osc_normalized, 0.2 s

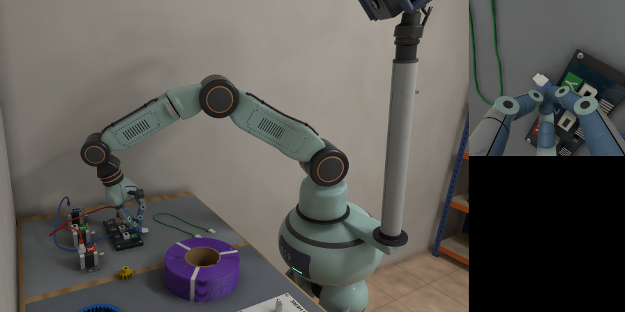R 464 -218 45, -38 2 -92, 92 -7 -39, 0, tips 0 -6 148, 6 3 148, -5 2 149. Base. Camera 717 724 552, -50 -82 -29, -86 51 6

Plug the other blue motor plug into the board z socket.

[-0.001, 0.000, 0.081, 0.000, 0.000, 0.000, 0.71, 0.000, -0.049, 0.028, 0.064, 0.038, 0.043, -0.059, 0.041, 0.043, 0.000, 0.000, 0.000]
